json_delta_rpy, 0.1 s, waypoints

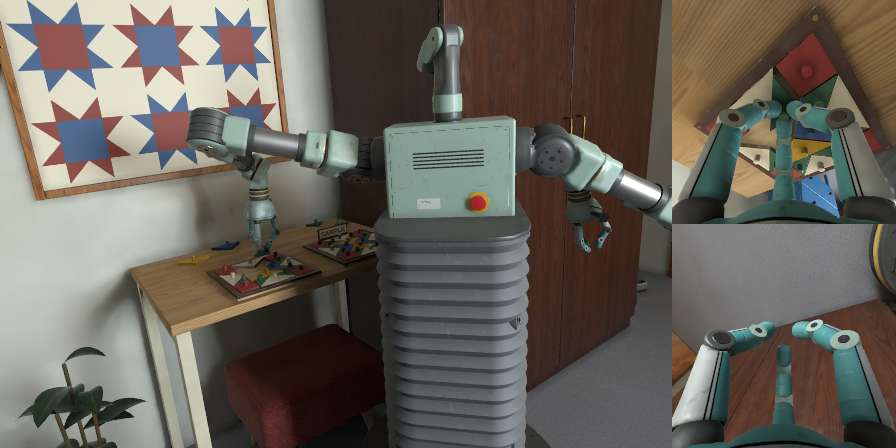R 320 -384 6, 14 -25 -96, 16 96 -23, 22, tips 0 -19 146, 16 9 146, -16 9 146. L 141 559 64, 1 6 -100, 62 -79 -4, 8, tips 0 12 146, 10 -6 146, -10 -6 146. Base. Camera -1067 -23 462, 93 27 -26, 25 -96 -9

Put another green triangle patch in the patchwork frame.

{"right": {"position": {"x": -0.4, "y": 0.3, "z": 0.2}, "rotation": {"roll": 0.1, "pitch": 0.0, "yaw": 0.0}, "thumb": {"thumb_x": 0.0, "thumb_y": 0.2, "thumb_z": -0.1}, "index": {"index_x": 0.3, "index_y": 0.1, "index_z": 0.1}, "middle": {"middle_x": -0.3, "middle_y": 0.1, "middle_z": 0.1}}, "left": {"position": {"x": -1.0, "y": 2.3, "z": -17.4}, "grip": 0.00, "thumb": {"thumb_x": 0.0, "thumb_y": -6.4, "thumb_z": -3.2}, "index": {"index_x": -9.6, "index_y": 5.3, "index_z": -5.5}, "middle": {"middle_x": 10.2, "middle_y": 5.4, "middle_z": -5.4}}, "base": {"forward": -0.9, "left": -0.1, "turn_left": 0.0}}
